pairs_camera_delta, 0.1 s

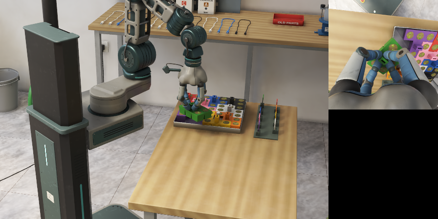R 101 -18 1945, -1 90 43, 80 -26 55, 16, tips 0 -16 157, 14 0 157, 0 18 158, -15 0 157. Base. Camera 1740, 1 -90 -43

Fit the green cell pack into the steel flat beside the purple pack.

position x=-2 y=-9 z=+21 rotation rx=+0.1 ry=-15.3 rz=-7.3 grip=-15 thumb thumb_x=+0 thumb_y=+15 thumb_z=-8 index index_x=-21 index_y=+0 index_z=-13 middle middle_x=+0 middle_y=-25 middle_z=-14 ring ring_x=+21 ring_y=+0 ring_z=-13 | base forward=+0 left=+0 turn_left=+0.0
